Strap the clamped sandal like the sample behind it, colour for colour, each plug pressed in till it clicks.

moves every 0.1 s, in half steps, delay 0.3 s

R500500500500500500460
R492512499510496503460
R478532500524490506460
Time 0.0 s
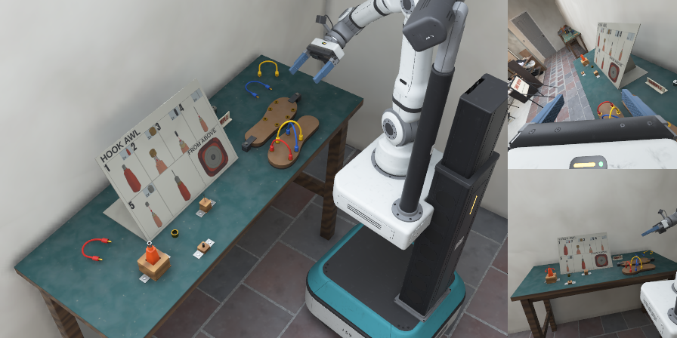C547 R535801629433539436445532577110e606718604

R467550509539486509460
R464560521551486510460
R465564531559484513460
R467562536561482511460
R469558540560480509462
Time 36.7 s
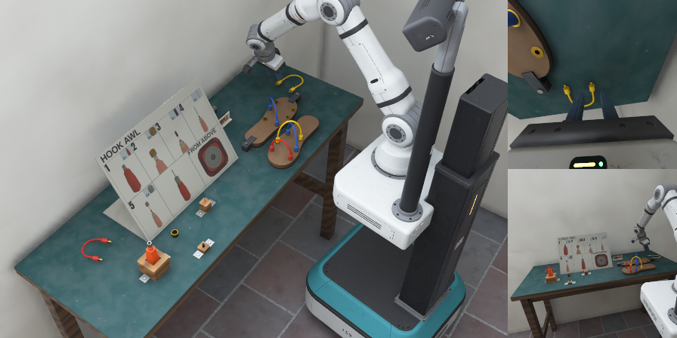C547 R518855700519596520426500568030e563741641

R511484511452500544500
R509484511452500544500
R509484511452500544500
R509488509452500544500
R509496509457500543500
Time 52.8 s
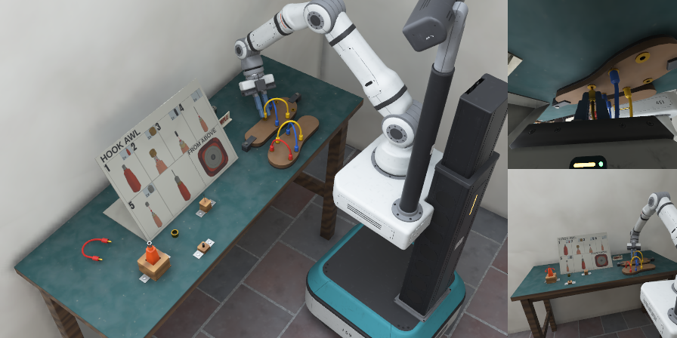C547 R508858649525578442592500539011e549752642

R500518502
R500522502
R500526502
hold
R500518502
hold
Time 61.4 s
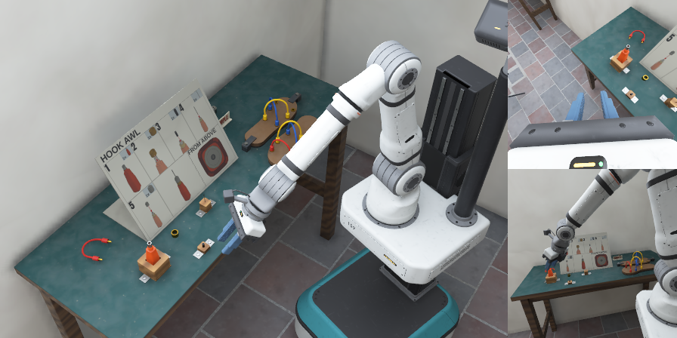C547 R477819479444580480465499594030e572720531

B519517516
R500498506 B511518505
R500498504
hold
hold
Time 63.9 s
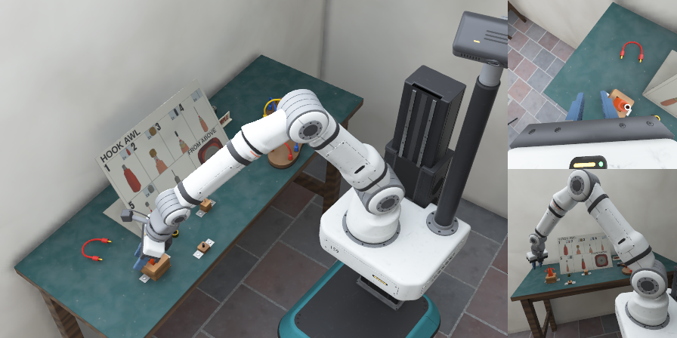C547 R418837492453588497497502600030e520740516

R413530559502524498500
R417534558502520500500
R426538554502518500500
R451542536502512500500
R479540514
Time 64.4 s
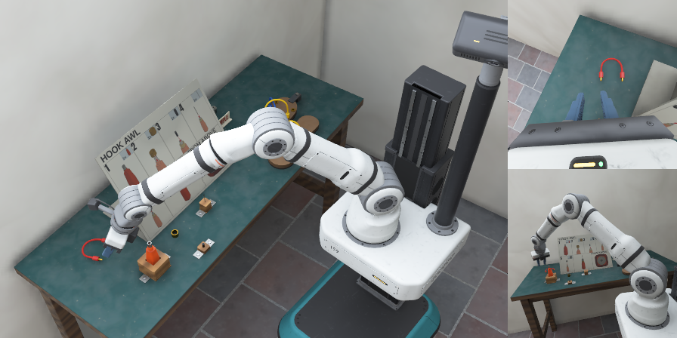C547 R395845507456589508518500598030e502757519

R498524502
hold
hold
hold
hold
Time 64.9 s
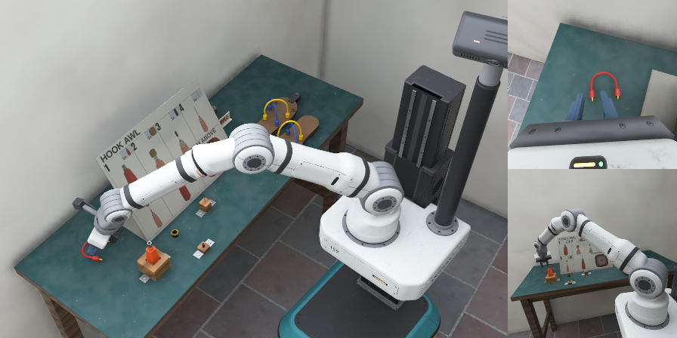C547 R387853513457589512524499597030e496765520

hold
R494524500
R488546499500502500500
R488558501
R492548499
R496534500
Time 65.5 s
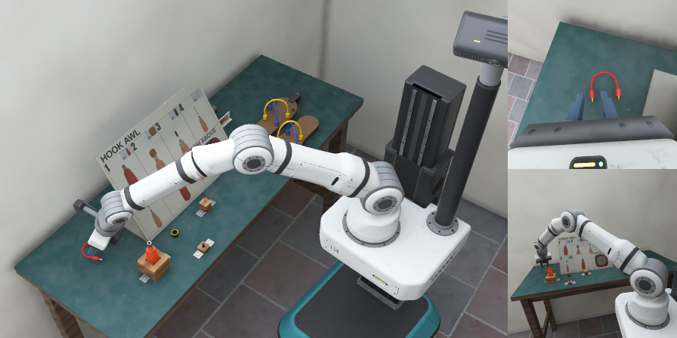C547 R385859513457589512525499597030e494768520

R498526500
R500514500
R500506500
R500502500
R500502500500500500470
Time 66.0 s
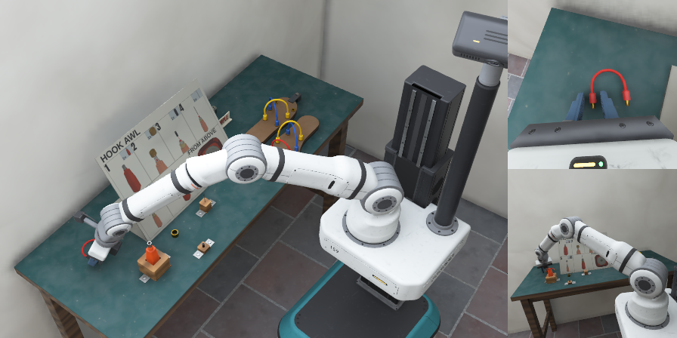C547 R384867513457589512525499597030e492773519

hold
hold
hold
hold
hold
hold
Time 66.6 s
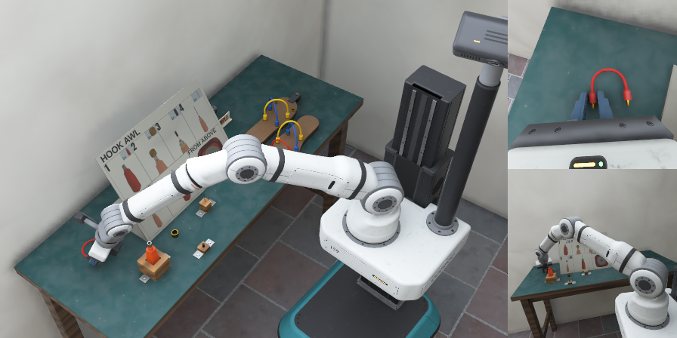C547 R384867513456589512525499597012e492773519

hold
R506470494
R515436485
R522402478
R528396476500502502500
R532394480501510508500
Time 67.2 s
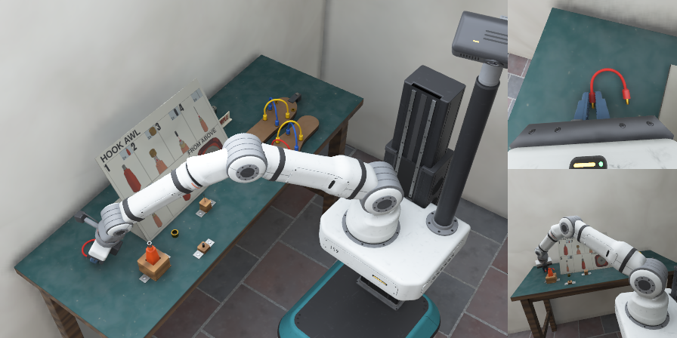C547 R386861512456589512525499597011e494769519

R541400489501520514500
R558418505500528520500
R573438522500532524500
R586450535498534524500
R593454539496536522500
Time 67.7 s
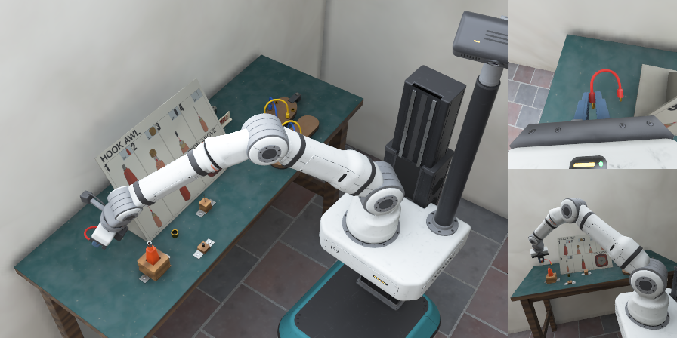C547 R396836509450585518537502593011e508751517

R597456544494536522500
R597456544492536519500
R599458546489536517500
R599462548489536515500
R598472554487536513500
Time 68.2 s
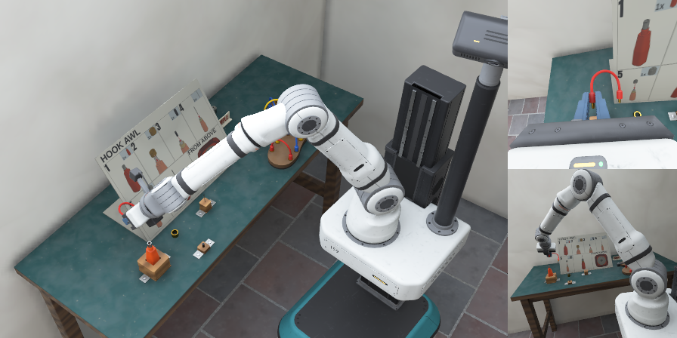C547 R420824519441574532561515577011e530732520

R598484560485536509500
R599494564485536507500
R599498566484536505500
R599500568484536501500
R599502568482538499500
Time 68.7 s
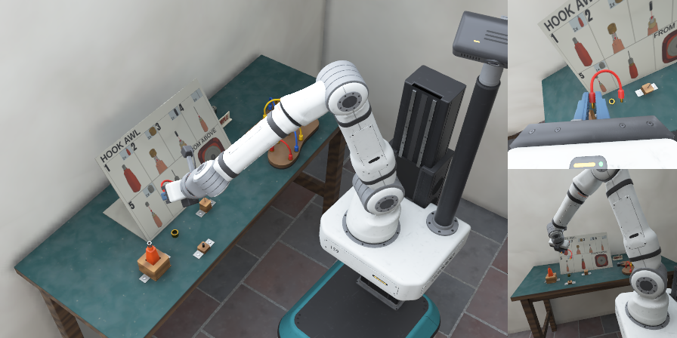C547 R445818533444572541579531553011e551722526

R599502568482540497500
R601502568483542493500
R599504570483542489500
R593514571483544485500
R568540576483548481500
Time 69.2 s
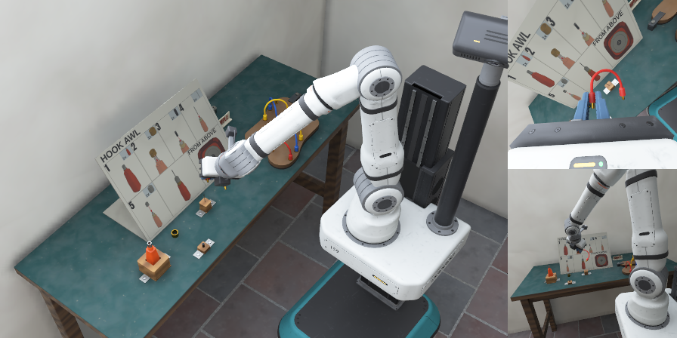C547 R471818550459579546591536519011e569718532

R542568578486550477500
R518586576488550475500
R511590571490548473500
R507594565492546471500
R506598557494544469500
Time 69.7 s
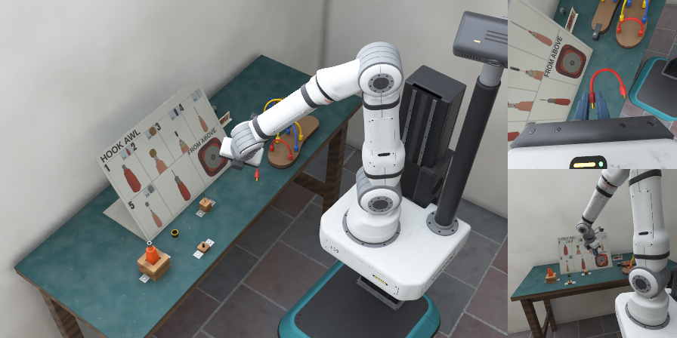C547 R487830569493589545595520475011e562719535

R503604538498530478500
R503604518499516488500
R504584504500506496500
R500556500
R500526500
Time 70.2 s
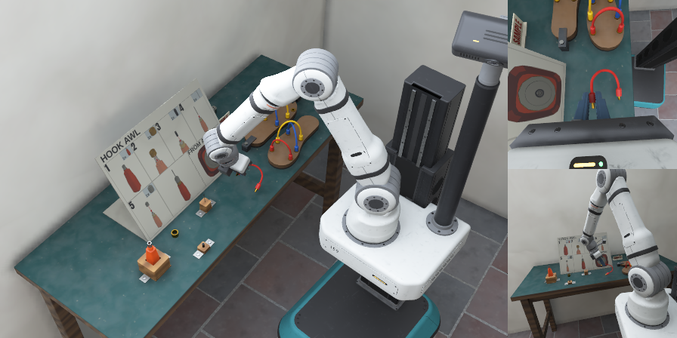C547 R488856580525589538584499446011e530732545

R500508500
hold
hold
R500508500
R500516500
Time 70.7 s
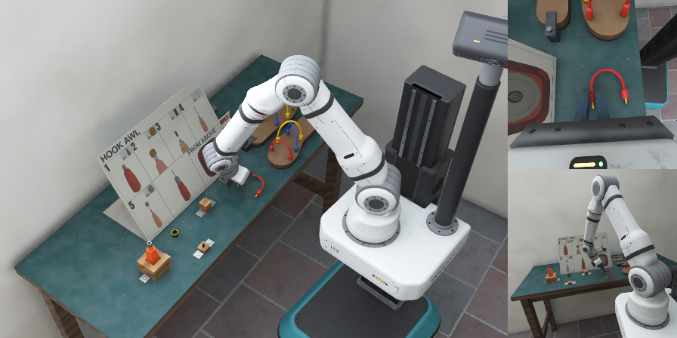C547 R488864581526589538584499445011e524736546

R500516500
R500510500
hold
R500502500
hold
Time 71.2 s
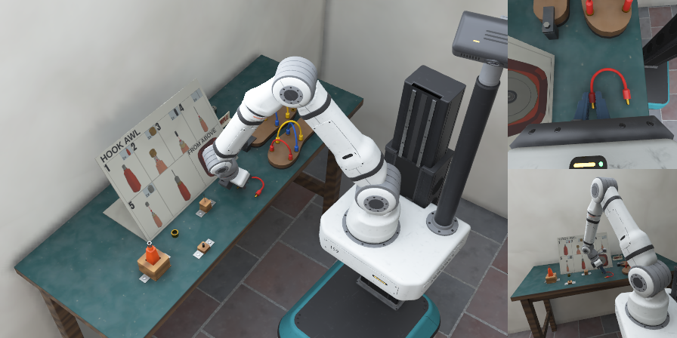C547 R488866581526589538584499446011e523737547

hold
R500500500500500500516
hold
hold
hold
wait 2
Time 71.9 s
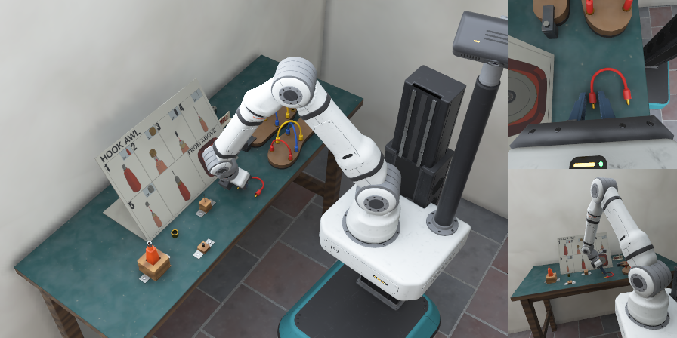C547 R488867581526589538584499446027e522737547

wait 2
R493476489500500500503
R485452481500502502500
R473444484499512516500
R468456496498526530500
R467474507495536540500
R469488512493542544500
